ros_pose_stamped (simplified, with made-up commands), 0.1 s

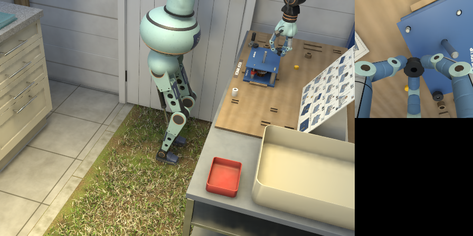R 527 -301 1007, -1 1 -100, -59 81 2, 22, tips 0 -19 146, 16 9 146, -16 9 146. Base. Camera 460 -1946 1755, -18 79 -59, 96 27 8
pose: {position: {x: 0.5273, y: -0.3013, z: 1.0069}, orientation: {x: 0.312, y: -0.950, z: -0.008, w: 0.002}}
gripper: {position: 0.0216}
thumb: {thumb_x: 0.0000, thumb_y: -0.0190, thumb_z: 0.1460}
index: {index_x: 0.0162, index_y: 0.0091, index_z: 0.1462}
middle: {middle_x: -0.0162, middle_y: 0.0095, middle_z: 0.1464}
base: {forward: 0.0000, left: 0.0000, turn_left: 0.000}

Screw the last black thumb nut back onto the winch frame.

pose: {position: {x: 0.5237, y: -0.3335, z: 1.0099}, orientation: {x: 0.362, y: -0.932, z: -0.004, w: 0.003}}
gripper: {position: 0.0067}
thumb: {thumb_x: 0.0000, thumb_y: -0.0049, thumb_z: 0.1396}
index: {index_x: -0.0017, index_y: 0.0003, index_z: 0.1364}
middle: {middle_x: 0.0030, middle_y: -0.0017, middle_z: 0.1350}
base: {forward: -0.0001, left: -0.0002, turn_left: 0.000}
